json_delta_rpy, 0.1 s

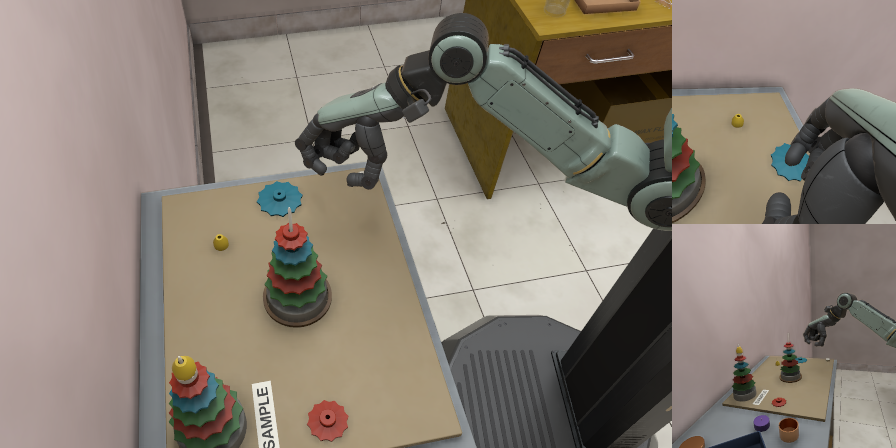R 506 -69 128, 16 31 -94, 89 -46 0, 19, tips 22 30 129, 23 82 130, 8 53 89, -13 49 80. Camera 518 529 782, -1 -62 -79, -100 2 0

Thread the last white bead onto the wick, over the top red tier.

{"arm": {"position": {"x": -9.4, "y": -19.7, "z": -9.9}, "rotation": {"roll": 0.2, "pitch": 0.1, "yaw": 0.3}, "grip": 0.17}}
